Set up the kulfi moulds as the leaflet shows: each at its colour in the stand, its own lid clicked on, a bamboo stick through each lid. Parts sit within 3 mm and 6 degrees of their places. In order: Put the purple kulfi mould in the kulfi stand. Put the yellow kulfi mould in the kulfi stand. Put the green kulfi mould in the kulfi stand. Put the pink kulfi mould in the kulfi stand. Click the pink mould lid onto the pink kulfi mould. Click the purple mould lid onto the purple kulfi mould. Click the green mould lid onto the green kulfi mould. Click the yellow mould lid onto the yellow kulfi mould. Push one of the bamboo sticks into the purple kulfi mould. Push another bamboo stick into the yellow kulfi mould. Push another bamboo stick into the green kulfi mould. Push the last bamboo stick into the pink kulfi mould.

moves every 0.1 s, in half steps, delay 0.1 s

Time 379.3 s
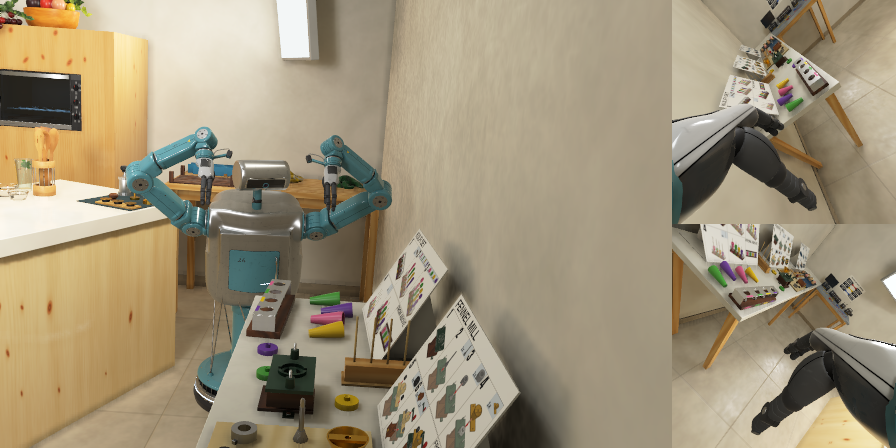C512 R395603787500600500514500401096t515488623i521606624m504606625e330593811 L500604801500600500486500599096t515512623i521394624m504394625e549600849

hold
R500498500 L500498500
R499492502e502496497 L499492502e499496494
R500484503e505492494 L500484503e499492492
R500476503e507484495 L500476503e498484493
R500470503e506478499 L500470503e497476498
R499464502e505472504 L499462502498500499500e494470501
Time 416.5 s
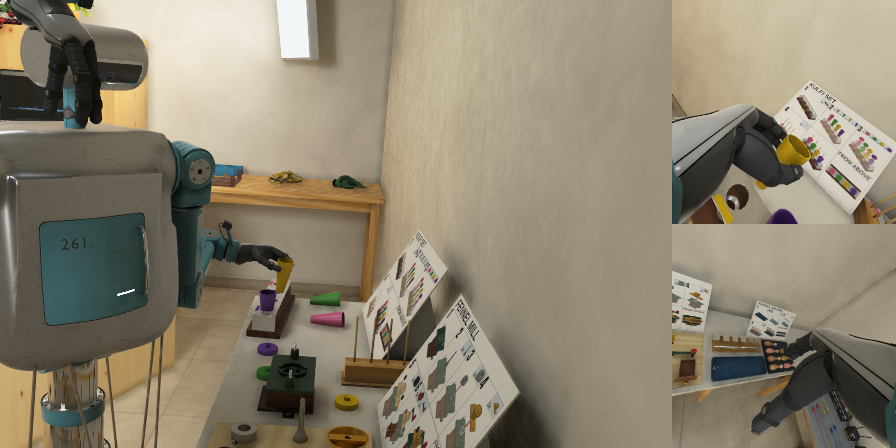C512 R420513445500600500571500429096t515488623i521606624m504606625e354513439 L471625665577523441440496420035t515479624i521428626m504430625e418623604

L469520514497506490500e476492527
L481514508498502496500t503480495i500515496e479494514
hold
L500502500
L500502500
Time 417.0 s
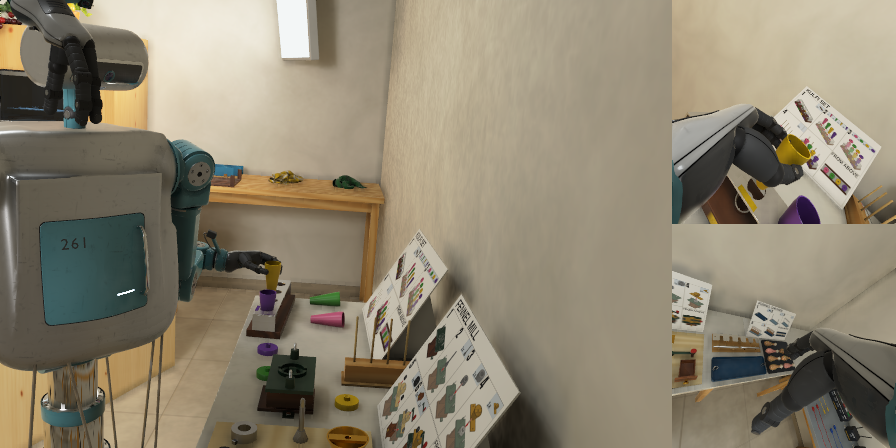C512 R420513445500600500571500429096t515488623i521606624m504606625e354513439 L465628669576514437436500423035t516479624i521428625m504430625e413621610

hold
hold
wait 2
L502514501500502497500
L502530501e493498509
L502542501e485496509
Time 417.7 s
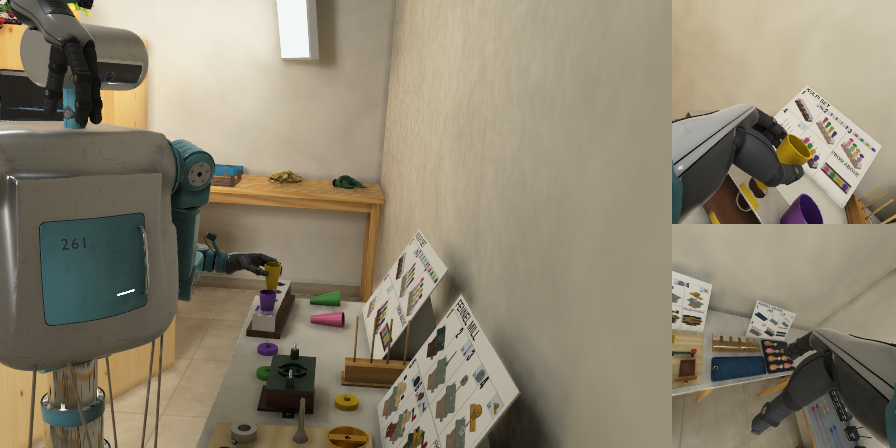C512 R420513445500600500571500429096t515488623i521606624m504606625e354513439 L465630669576513436436501424035t516479624i521429625m504430625e413621610

L499546502e488496509
L500546500
L502540501500500500500
L500530500
L500518500
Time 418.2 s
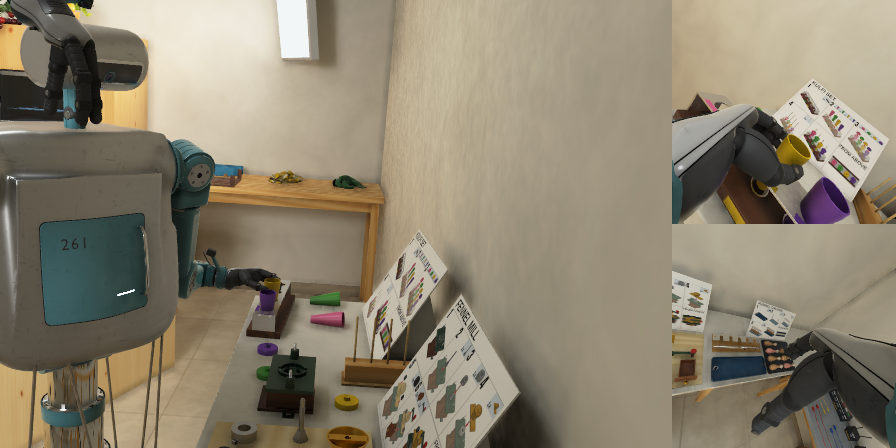C512 R420513445500600500571500429096t515488623i521606624m504606625e354513439 L465642669576513436435501424035t516479624i521429625m504430625e412620614

L500508500
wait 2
L500500500t501485497i499511498m500505499
Lt500495499i500504499m500502499
Lt500501500i500499500m500499500
Lt500501500i500499500m500499500
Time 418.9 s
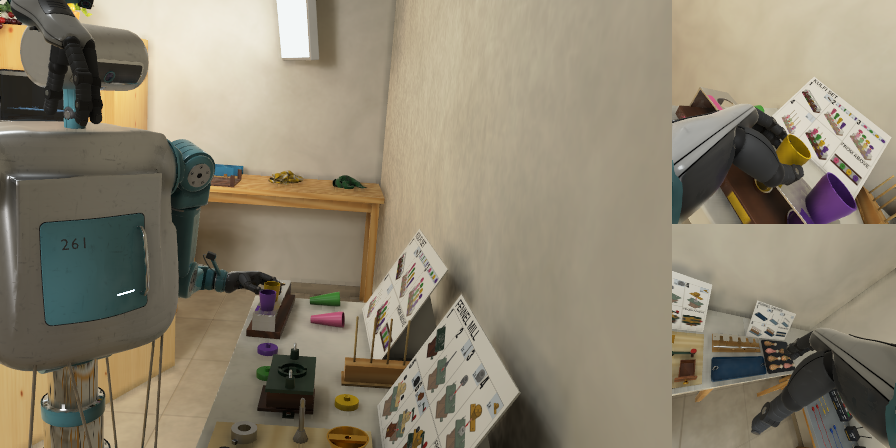C512 R420513445500600500571500429096t515488623i521606624m504606625e354513439 L465643669576513436435501424037t516481624i521428625m504430625e412620614

Lt500501500i500498500m500498500
Lt500502500i500498500m500497500
Lt500505500i500494500m500493500
Lt500505500m500493500
Lt500503500
hold
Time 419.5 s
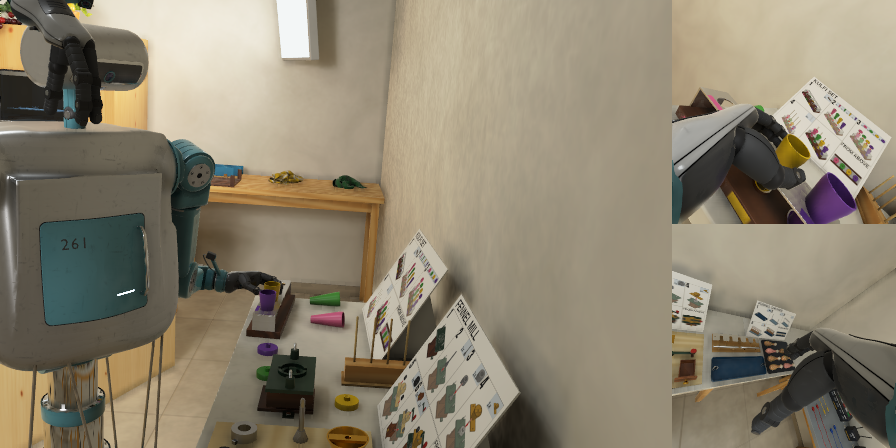C512 R420513445500600500571500429096t515488623i521606624m504606625e354513439 L465643669576513436435501424050t515486624i521421626m504421625e412620614

L499498502
L493488505
L487476513
L480460522500498503500
L481444528502498507500
L500442533505494516500
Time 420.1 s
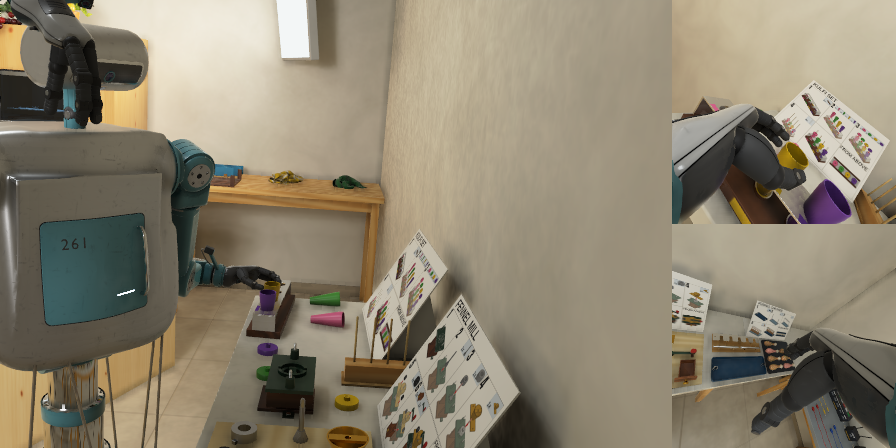C512 R420513445500600500571500429096t515488623i521606624m504606625e354513439 L462637672576514437436500423050t515486624i521421626m504421625e409618615

L523448533510488526500
L538460530513486533500
L543470529513484533500
L545480530513484533500e513498510
L543486529513486533500e516496515
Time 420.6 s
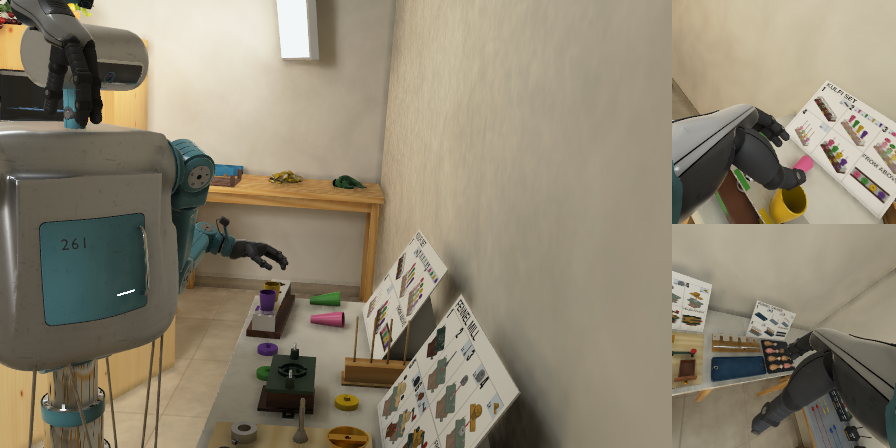C512 R420513445500600500571500429096t515488623i521606624m504606625e354513439 L468627680576537446444493417050t515486624i521421626m504421625e408618616

L545492527513486535500
L545494530513484535500
L545496530514484534500
L546500529513486533500
L546502529513486533500
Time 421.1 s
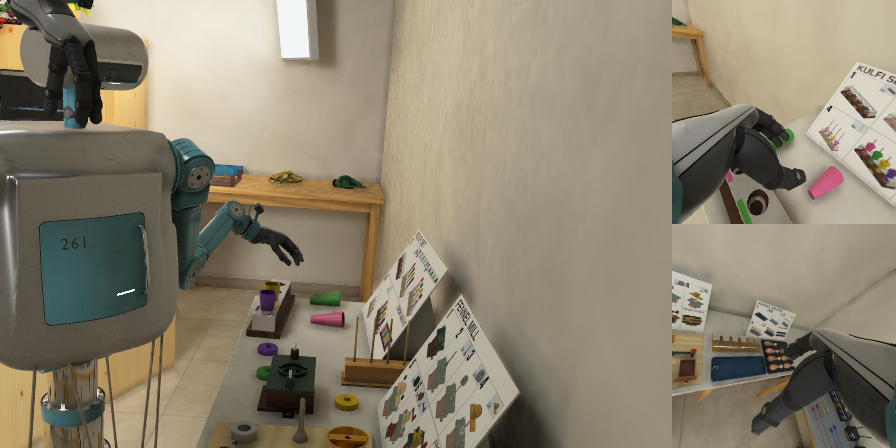C512 R420513445500600500571500429096t515488623i521606624m504606625e354513439 L480626689564567463460487409050t515486624i521421626m504421625e413615624

L546504529513486535500
L547506527513486535500
L547510527514486534500
L546514529514486534500
L548520530511484534500
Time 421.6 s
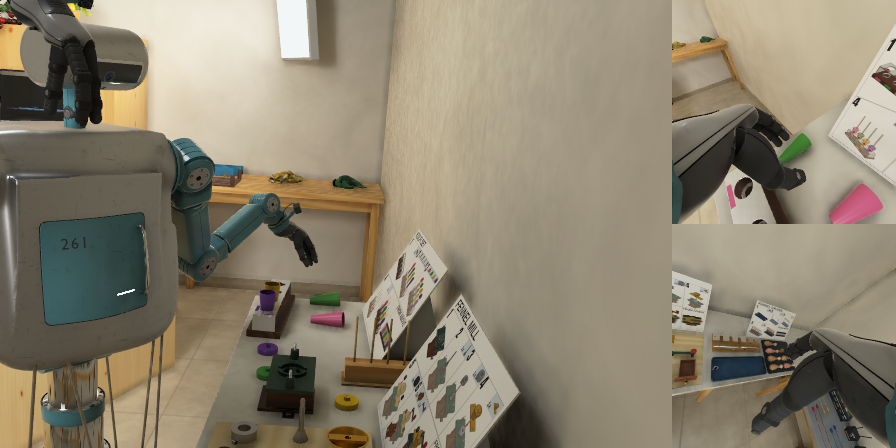C512 R420513445500600500571500429096t515488623i521606624m504606625e354513439 L492629697543587478476488404050t515486624i521421626m504421625e423611633

L549526528511484534500
L549532528514486534500
L549540528514486534500
L547548527513486533500
L540548524511488529500
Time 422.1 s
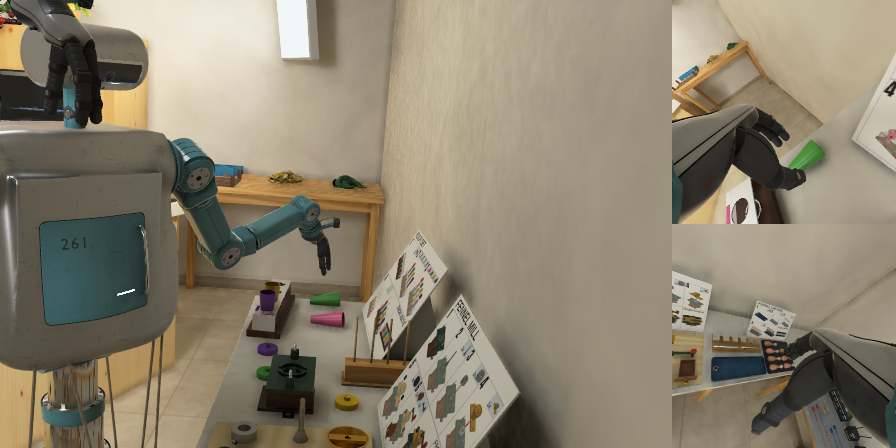C512 R420513445500600500571500429096t515488623i521606624m504606625e354513439 L504638705516598493492494400050t515486624i521421626m504421625e440603639

L532544517510492523500
L523534513508494516500
L514524508504496511500
L506512505
hold
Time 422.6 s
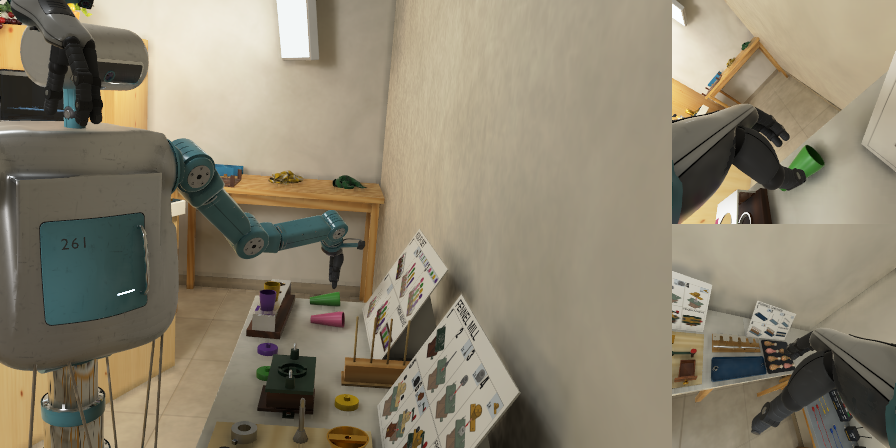C512 R420513445500600500571500429096t515488623i521606624m504606625e354513439 L509647710499600500499500400050t515486624i521421626m504421625e451597641

hold
hold
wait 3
L500512500
L501524498
L500532497
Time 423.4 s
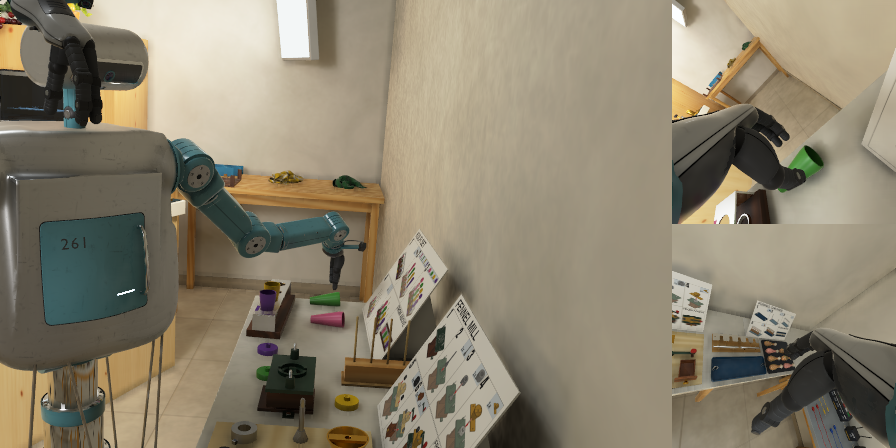C512 R420513445500600500571500429096t515488623i521606624m504606625e354513439 L510649710499600500499500400050t515486624i521421626m504421625e451597640

L500534500501498498500
L499536502
L500534500
L501528498
L500520500
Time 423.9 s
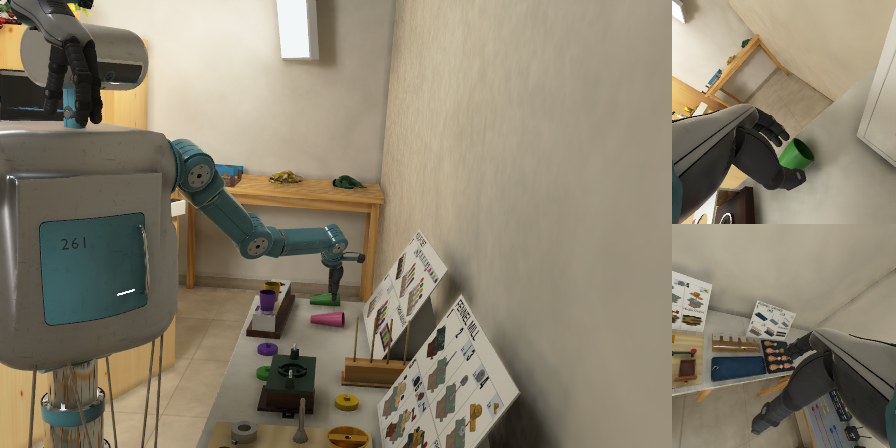C512 R420513445500600500571500429096t515488623i521606624m504606625e354513439 L510658709500600500500500400050t515486624i521421626m504421625e453597639

L500512500
hold
L500500500
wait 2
Lt500494500i500505500m500505500
hold
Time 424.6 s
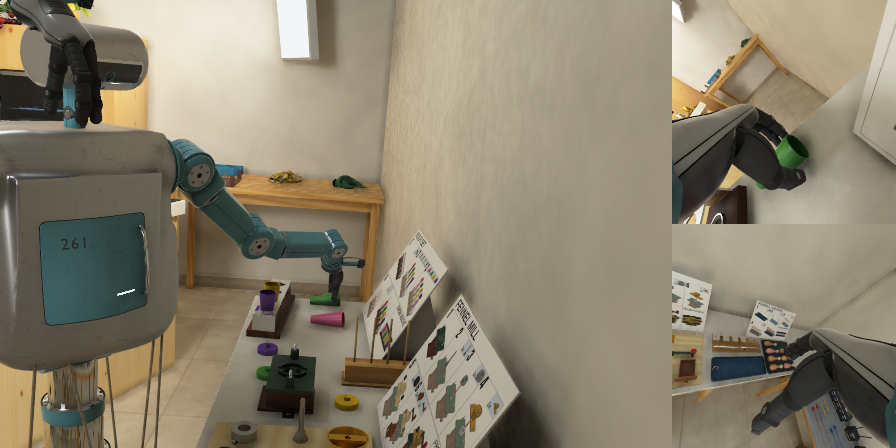C512 R420513445500600500571500429096t515488623i521606624m504606625e354513439 L510660709500600500500500400050t515486624i521421626m504421625e454597639

Lt500494500i500506500m500505500
Lt500496500i500506500m500505500
Lt499500500i500503500m500505500
Lt500501500i500501500m500505500
Lt500499500i500502500m501500500
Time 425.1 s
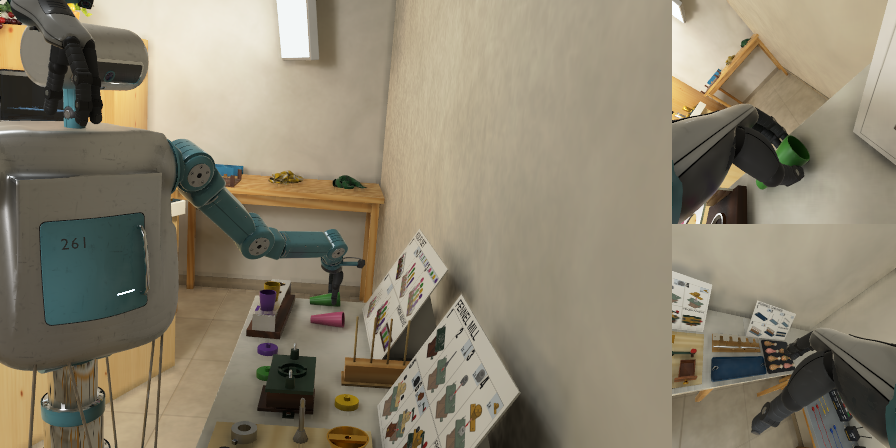C512 R420513445500600500571500429096t515488623i521606624m504606625e354513439 L510660709500600500500500400039t515482625i521427626m504428625e454597639

Lt501490499i500507499m500501500
Lt501482497i499511498m500503499
Lt501478495i499514496m500506498
L500494500
L500482500t502479495i500516496m500508498
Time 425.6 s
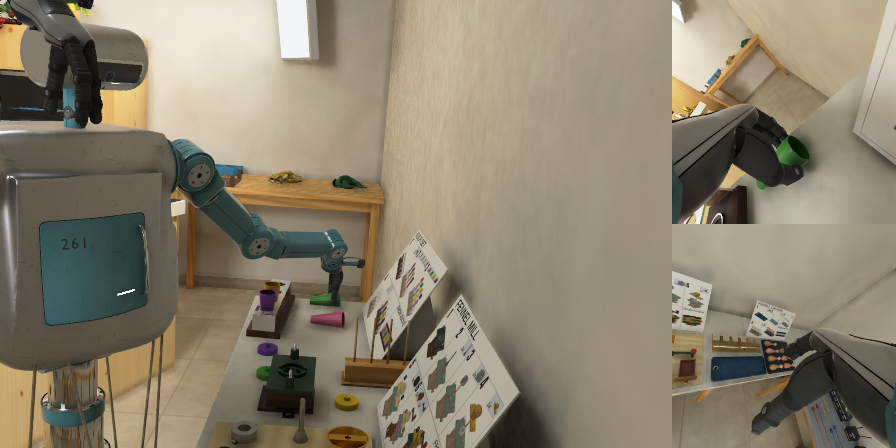C512 R420513445500600500571500429096t515488623i521606624m504606625e354513439 L510660709500600500500500400036t515479624i521428626m504429625e454597639

L500462500
L502438497499502494500
L505422491495506486500
L505412487493508477500
L502414484491510470500
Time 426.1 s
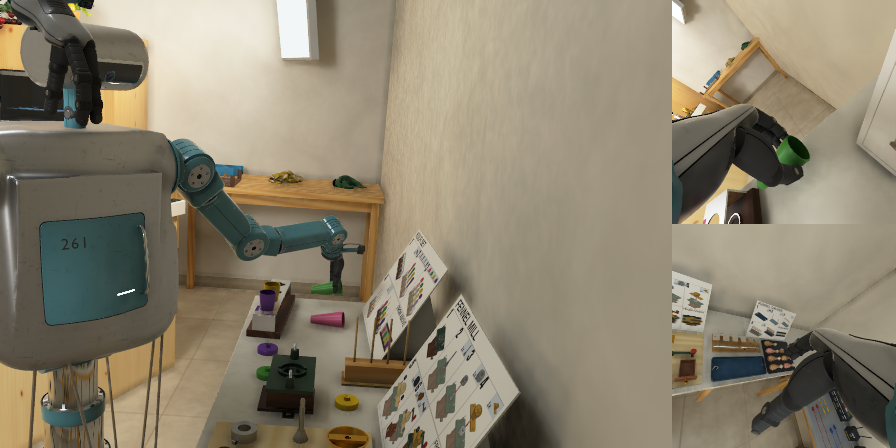C512 R420513445500600500571500429096t515488623i521606624m504606625e354513439 L511645708507600498497498400036t515480624i522428625m504430625e447600640

L495428484490510467500
L486446482491510465500
L478460483491510465500
L472470483489510466500
L468476483489512466500
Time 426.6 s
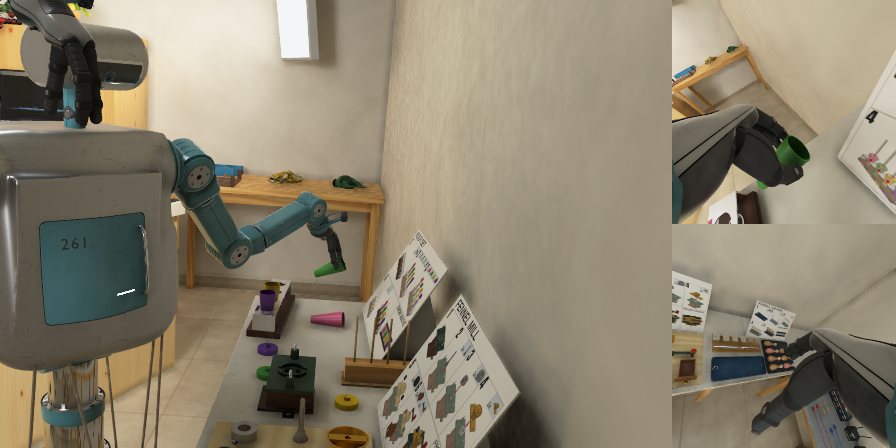C512 R420513445500600500571500429096t515488623i521606624m504606625e354513439 L509630704533594490488494401036t515480624i522428625m504430625e438605637

L465482483490512467500
L462486483490510467500
L462490483490510467500
L460492484491510465500
L457496484490512464500
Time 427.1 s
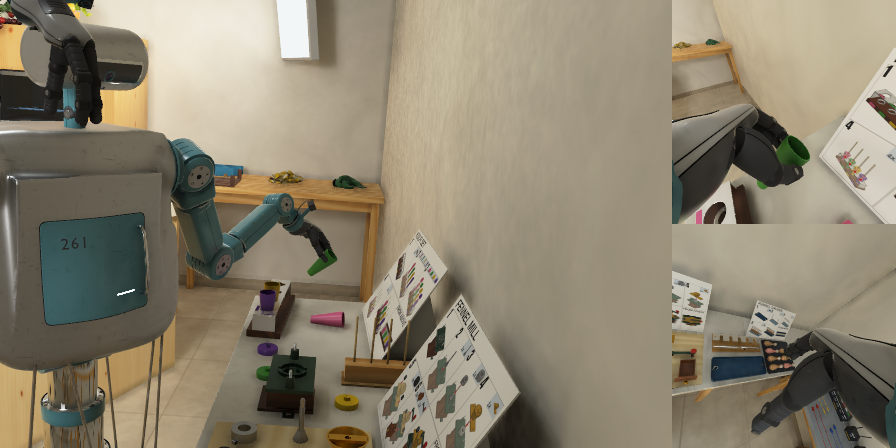C512 R420513445500600500571500429096t515488623i521606624m504606625e354513439 L500624698561576476474490404036t515480624i522428625m504430625e426613629

L455498483490512464500
L455500483489510466500
L452502483490510467500
L447504484490512467500
L442508483491512465500
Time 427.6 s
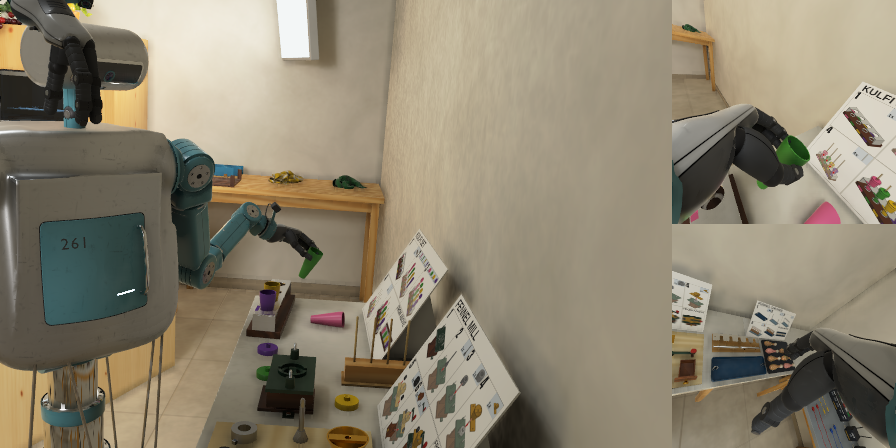C512 R420513445500600500571500429096t515488623i521606624m504606625e354513439 L490623694577554465463492407036t515480624i522428625m504430625e419616623

L438514482490510464500
L434520481489510466500
L434520484491510470500
L440520489493510474500
L453518491495508481500
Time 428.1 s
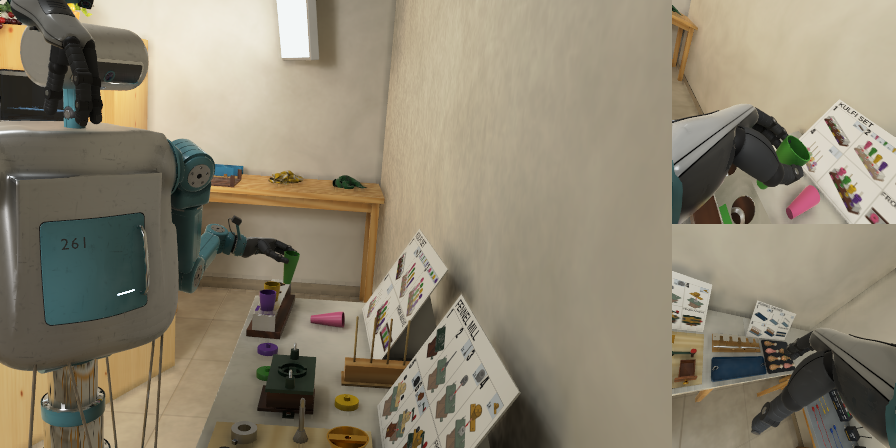C512 R420513445500600500571500429096t515488623i521606624m504606625e354513439 L472626688585523453453498412036t515480624i522428625m504430625e412617619

L467514494497504488500
L479508494498502493500
hold
hold
hold
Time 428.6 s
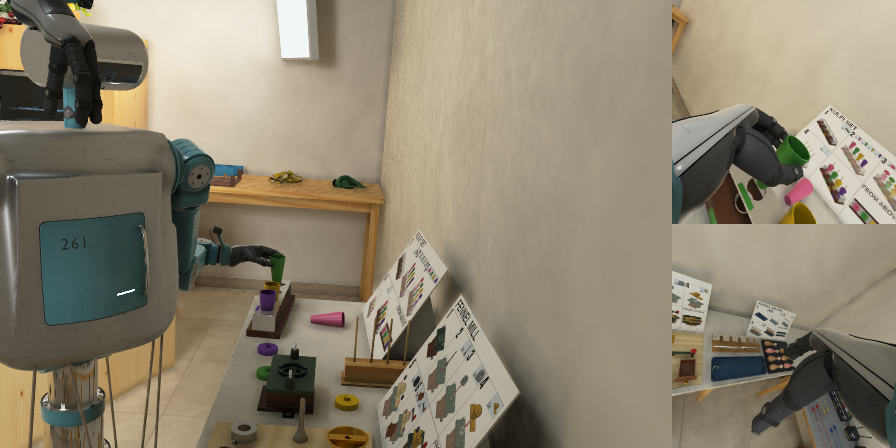C512 R420513445500600500571500429096t515488623i521606624m504606625e354513439 L466628687586514451450500413036t515480624i522428625m504430625e411617619

hold
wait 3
L500516503499500502500
L500530503498500503500t503479495i499515497
L500542500498500503500
L500546500
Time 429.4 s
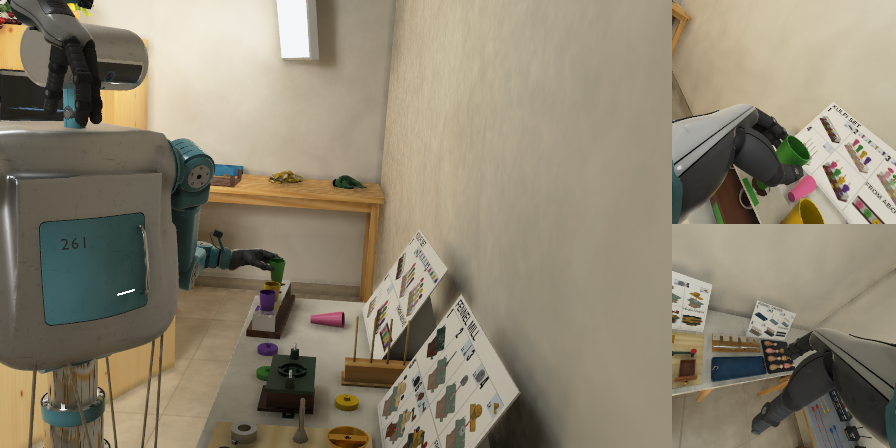C512 R420513445500600500571500429096t515488623i521606624m504606625e354513439 L466632687585515450450498413036t516480625i521428626m504430625e411617620

L500546500
L500540500
L500530500
L500518500
L500508500
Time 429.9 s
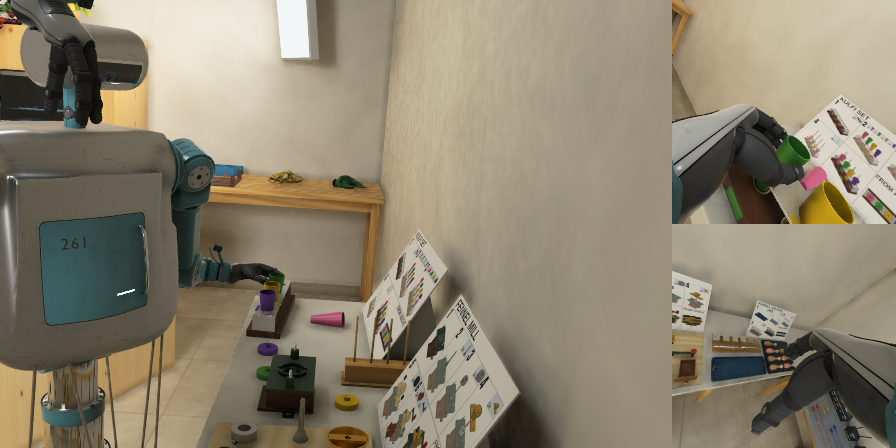C512 R420513445500600500571500429096t515488623i521606624m504606625e354513439 L466642687585515450450498413036t516480625i521428626m504430625e412616623

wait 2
Lt501484496i499511497m500505498
Lt500495499i500504499m500502499
Lt500501500i500499500m500499500
L500502500t500501500
Lt500501500i500498500m500498500
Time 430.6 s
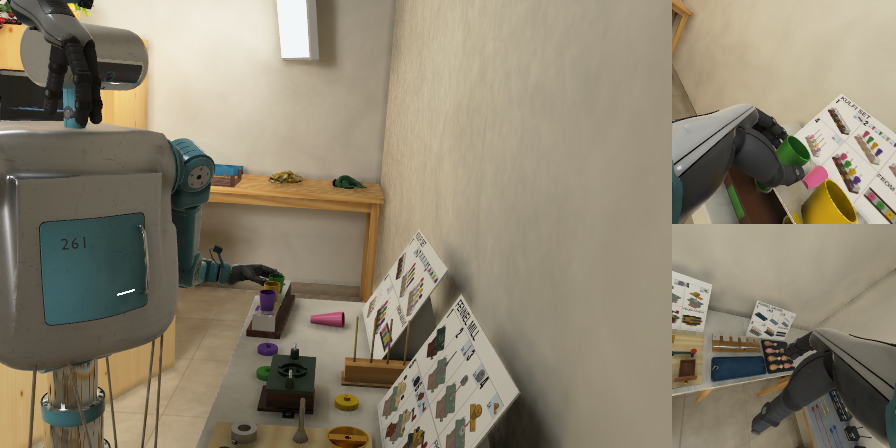C512 R420513445500600500571500429096t515488623i521606624m504606625e354513439 L466643687585515450450498413039t516482625i521427626m504429625e412616623

Lt500502500i500498500m500497500
Lt500505500i500493500m500493500
Lt499506500m500493500
Lt499503500
Lt499500500i500499500
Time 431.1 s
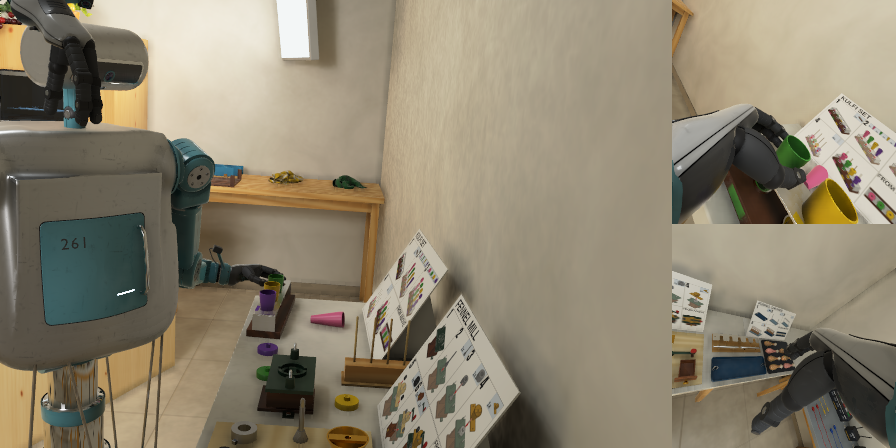C512 R420513445500600500571500429096t515488623i521606624m504606625e354513439 L466643687585515450450498413051t516487625i521420626m504421625e412616623

L499498502
L493488505
L485474509
L477456513500500503500
L477442513502498507500e484500495
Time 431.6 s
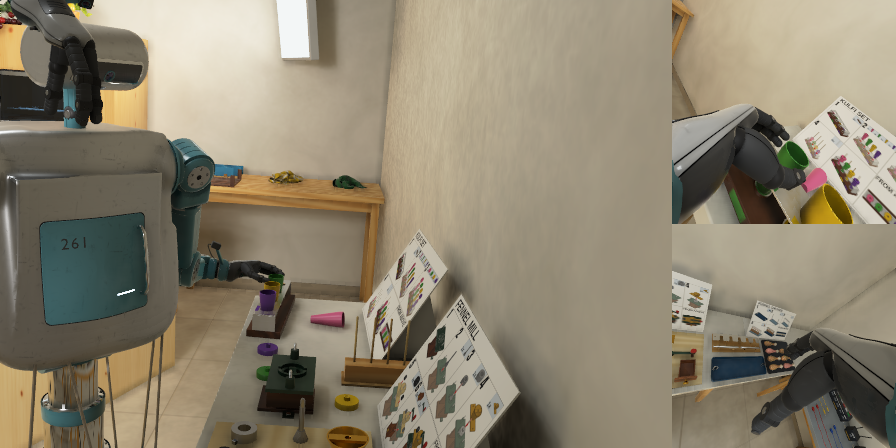C512 R420513445500600500571500429096t515488623i521606624m504606625e354513439 L463638689585516450450497413050t515486625i521420626m504421625e410615623

L500440503506496518500e489510479
L529448489511494529500
L547460479513494535500
L551472477514494537500
L551482477516494535500
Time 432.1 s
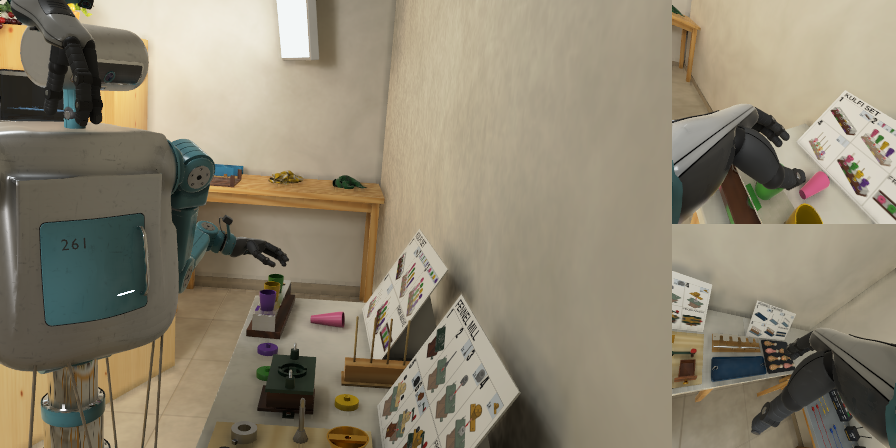C512 R420513445500600500571500429096t515488623i521606624m504606625e354513439 L468627687581539456455494411050t515486625i521420626m504421625e408617618

L551488477514494534500
L551494477514494534500e515506491
L551496477514492534500
L554498476514492537500
L554502476514494537500
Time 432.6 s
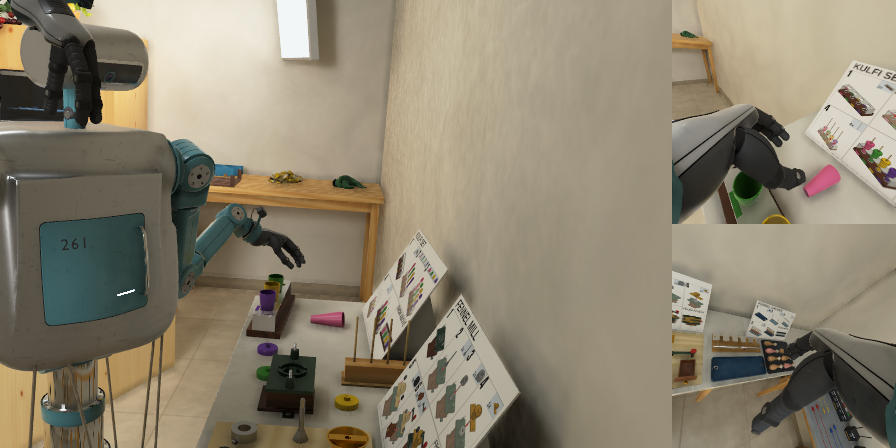C512 R420513445500600500571500429096t515488623i521606624m504606625e354513439 L483626681564571469464492407050t515486625i521420626m504421625e411619615

L551506477513494535500
L551508477513494535500
L554512476514494537500
L554518476514494537500
L554524476516494535500
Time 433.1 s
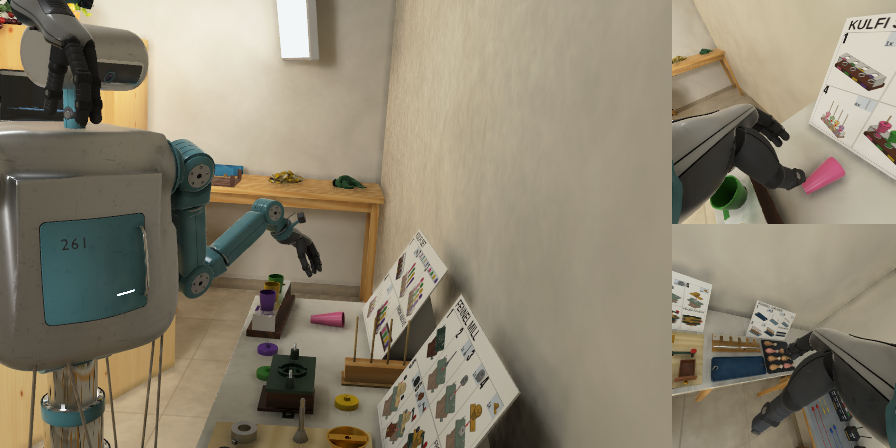C512 R420513445500600500571500429096t515488623i521606624m504606625e354513439 L496630675538591482471493404050t515486625i521420626m504421625e421619618

L554532476516492535500
L554542476514492537500
L553550478513494535500
L546550480512496530500
L535546484510496523500
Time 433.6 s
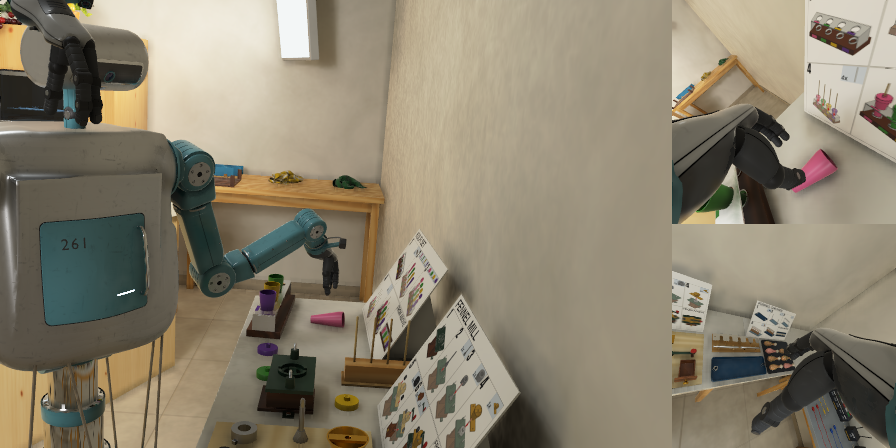C512 R420513445500600500571500429096t515488623i521606624m504606625e354513439 L508641669508600496478498402050t515486625i521420626m504421625e435617619

L524536488508496516500
L516526492504498511500
L510512497
L503504500
hold
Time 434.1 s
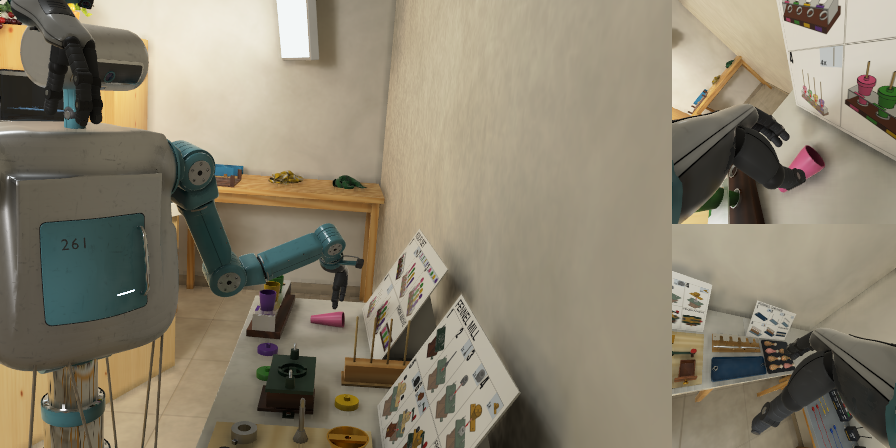C512 R420513445500600500571500429096t515488623i521606624m504606625e354513439 L512647668500600500480500402050t515486625i521420626m504421625e440617618

hold
hold
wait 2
L498512499
L500522497502500501500
L501532498
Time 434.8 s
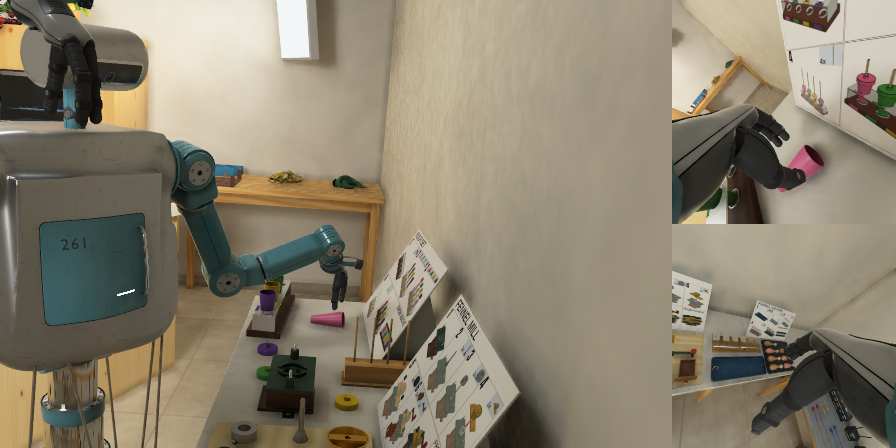C512 R420513445500600500571500429096t515488623i521606624m504606625e354513439 L511649668500600500480500402050t515486625i521420626m504421625e440617618

L500536500
L500538500
L500536500
L500530500
L500520500
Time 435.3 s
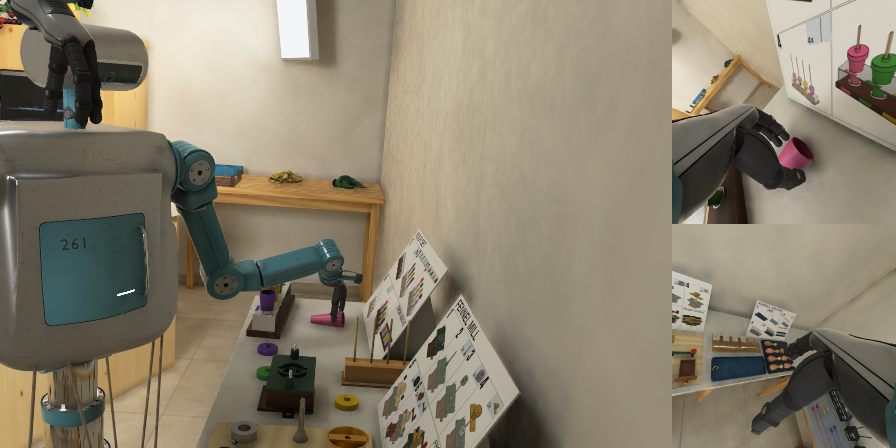C512 R420513445500600500571500429096t515488623i521606624m504606625e354513439 L512658668499600500480500402050t515486625i521420626m504421625e439618616

L498510499
hold
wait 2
Lt500494500i500506500m500505500
hold
Li500506500m500505500
